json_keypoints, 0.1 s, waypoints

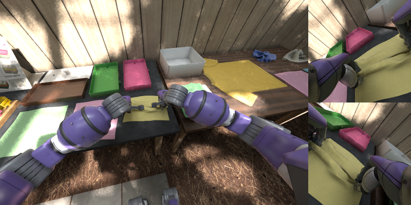R 506 -131 16, 2 0 -100, 100 0 2, 3, tips 15 29 124, 21 46 124, 5 49 125, -12 47 122. L 509 50 13, 3 0 -100, -100 0 -3, 2, tips 15 -43 121, 21 -58 124, 4 -61 124, -13 -58 122. Base. Camera 168 -15 482, 61 -13 -78, -21 -98 0
{"right": {"points": [503.5, -130.7, 135.6, 494.6, -130.5, 15.4, 517.8, -130.5, 15.9], "thumb": [15.3, 29.1, 124.2], "index": [20.6, 45.9, 124.1], "middle": [4.6, 48.6, 125.4], "ring": [-12.2, 46.6, 122.0]}, "left": {"points": [505.3, 50.2, 133.3, 498.0, 50.1, 13.0, 519.9, 50.0, 13.7], "thumb": [15.5, -42.9, 121.5], "index": [20.9, -58.5, 124.0], "middle": [4.4, -61.1, 123.9], "ring": [-12.8, -58.0, 121.8]}, "base": [0.0, 0.0, 0.000]}

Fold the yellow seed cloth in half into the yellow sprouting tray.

{"right": {"points": [504.1, -131.2, 147.7, 496.2, -130.4, 27.5, 516.3, -130.6, 27.9], "thumb": [16.3, 39.5, 122.0], "index": [20.0, 40.5, 122.2], "middle": [4.7, 45.2, 123.9], "ring": [-12.2, 46.5, 122.0]}, "left": {"points": [505.0, 50.6, 147.4, 497.0, 50.5, 27.2, 517.0, 50.4, 27.5], "thumb": [15.5, -44.2, 121.0], "index": [20.9, -56.9, 123.6], "middle": [4.4, -60.7, 123.6], "ring": [-12.8, -58.6, 121.8]}, "base": [0.1, 0.2, 0.001]}
